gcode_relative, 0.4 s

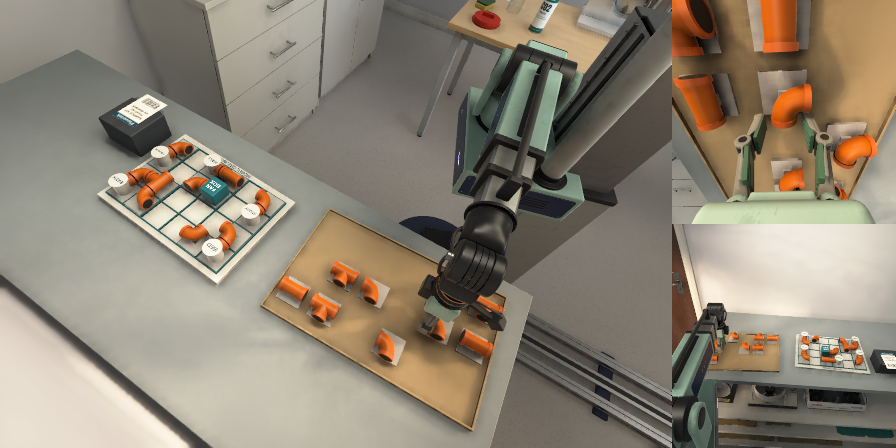R 170 547 35, 0 0 -100, 24 97 0, 46. Base. Camera 361 837 711, 6 -56 -83, -96 -25 10

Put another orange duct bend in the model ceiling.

G91 G1 X0.1 Y-0.1 Z-0.8 A0.0 B0.0 C0.0 S18.2
